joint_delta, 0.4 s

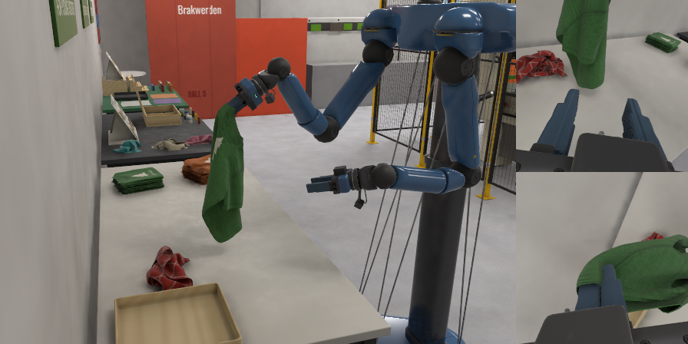R joints -20 41 102 -17 -91 72, 713 -48 496, 80 -1 -60, -52 -50 -69, 6. L joints 4 -22 124 59 -48 -59, 467 99 278, 77 -59 -24, -61 -80 0, 50. Torso joints 788. Base. Camera 1065 1439 800, -28 -91 -31, -96 30 0

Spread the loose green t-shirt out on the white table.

R501501498501502500494 B498500500
